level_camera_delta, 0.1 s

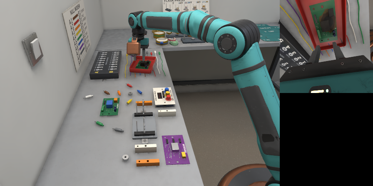R -21 493 1102, 0 100 0, 98 0 -21, 41. Base. Camera 1372, -2 56 83, 100 4 0

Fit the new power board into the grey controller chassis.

R475491432500495500500 B500500500
